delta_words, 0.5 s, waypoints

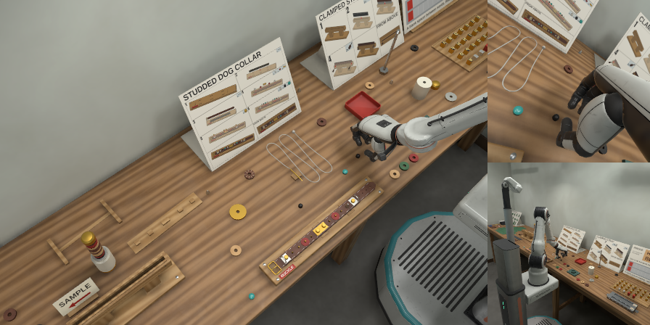R 415 1324 889, -4 100 5, -51 -6 86, 9, tips 25 45 155, 25 89 157, 9 61 105, -14 57 94, -30 55 85. Base. Camera 1361, 0 85 53, 100 0 0

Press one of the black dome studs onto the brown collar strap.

R down 9 tipaway 1 open 1t500500500i500500500m500500500r500501500l500500500 B500500500
